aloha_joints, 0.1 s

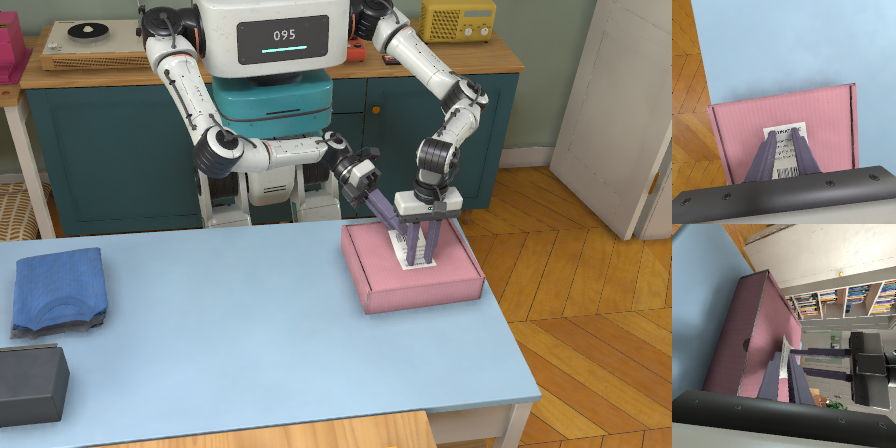R joints 64 -6 -113 95 -7 -81 26, 446 184 845, 83 39 -40, 45 -4 89, 13. L joints 63 30 -62 80 64 -98 36, 531 189 837, 0 0 -100, -11 -99 0, 28. Torso joints 357. Base. Camera 1492 -381 1788, -73 29 -62, 33 94 4
[1.094, 0.517, -1.086, 1.400, 1.124, -1.715, 0.636, 0.22, 1.110, -0.113, -1.979, 1.666, -0.124, -1.411, 0.453, 0.10, 0.357, 0.000, 0.000, 0.000]

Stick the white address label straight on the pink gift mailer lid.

[1.090, 0.514, -1.089, 1.391, 1.123, -1.710, 0.632, 0.22, 1.112, -0.111, -1.976, 1.667, -0.117, -1.407, 0.450, 0.11, 0.356, 0.000, 0.000, 0.000]
